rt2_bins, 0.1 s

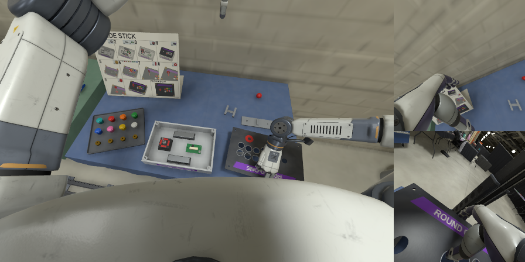R 248 -308 86, -3 1 -100, -94 33 3, 82, tips 16 -1 125, 23 96 126, 6 96 125, -10 42 56, -22 41 51. L 620 -94 542, 0 0 -100, -100 0 0, 96, tips 15 12 123, 21 -106 124, 4 -106 125, -13 -107 122, -28 -104 102. Base. Head -3 62. Camera 114 -3 728, 47 -2 -88, -5 -100 0

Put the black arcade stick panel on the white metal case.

0 133 133 130 129 128 115 77 128 128 128 128 128 128 128 128 128 128 128 128 128 128 128 128 128 128 128 128 128 0 128 128 128 128 128 128 128 128 128 128 128 128 128 128 128 128 128 128 128 128
